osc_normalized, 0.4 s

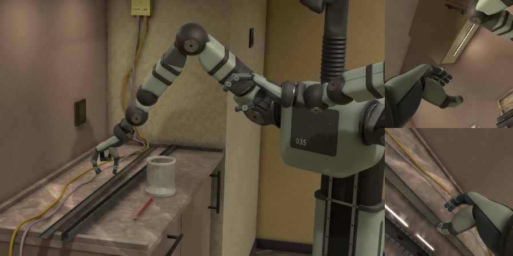R 377 -573 60, -1 3 -100, 51 -86 -3, 40, tips 13 13 105, 20 66 105, 5 66 105, -9 34 56. L 385 -78 352, 56 -65 -51, -29 42 -86, 44, tips 12 -11 104, 18 -68 105, 3 -68 105, -10 -69 102. Camera 1569 872 609, -72 -66 -22, -68 73 2

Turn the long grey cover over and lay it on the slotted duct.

[0.000, 0.000, 0.000, 0.000, 0.000, 0.000, 0.02, 0.000, 0.000, 0.000, 0.000, 0.000, 0.000, 0.000, 0.000, 0.000, 0.000, 0.000, 0.000, -0.056, -0.054, 0.010, 0.129, -0.161, -0.030, -0.10, 0.000, 0.000, 0.000, 0.000, 0.000, 0.000, 0.000, 0.000, 0.000, 0.000, 0.000, 0.000]
